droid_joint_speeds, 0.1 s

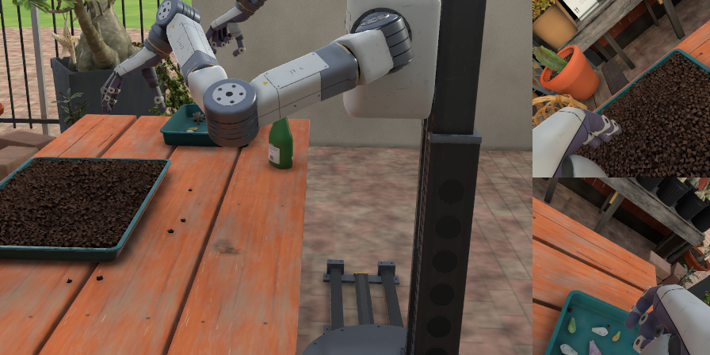R joints -7 118 10 131 76 -57 74, 457 -343 262, 0 0 -100, 96 -27 0, 32, tips 16 14 111, 16 77 109, 6 44 74, -10 40 66, -21 39 60. L joints 68 32 -55 106 43 -97 55, 595 123 224, 0 0 -100, -100 0 0, 96, tips 15 12 123, 21 -106 124, 4 -106 125, -13 -107 122, -28 -104 102. Torso joints 641. Base. Camera 198 1652 594, 7 -94 -33, -100 -7 0

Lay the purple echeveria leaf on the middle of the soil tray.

[-0.56, 0.08, 0.04, -0.11, -0.48, -0.12, 0.89, 0.73, 0.005, -0.020, -0.001, 0.005, -0.029, 0.004, 0.000, 0.000, 0.000, 0.000, 0.000, 0.000, 0.000, 0.000, 0.000, 0.00, 0.00, 0.00, 0.00, 0.00, 0.00, 0.00, 0.00, 0.000, 0.000, 0.000, 0.000, 0.000, 0.000, 0.000, 0.000, 0.000, 0.000, 0.000, 0.000, 0.000, 0.000, 0.000, 0.000, 0.000, 0.000, 0.00]
